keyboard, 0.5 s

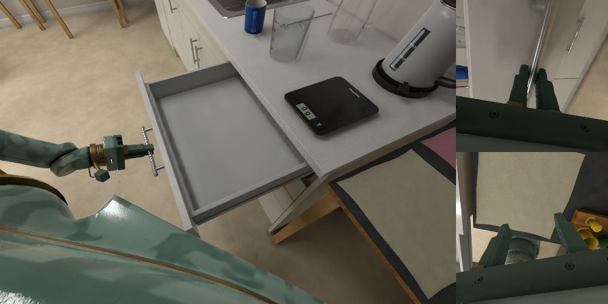R 449 250 99, 1 100 1, 77 0 -63, 61. L -250 517 331, 84 37 38, -34 93 -15, 12. Base. Head 25 58. Camera 1322, 0 85 53, 100 0 0

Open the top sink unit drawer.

L> a6 s3 x11
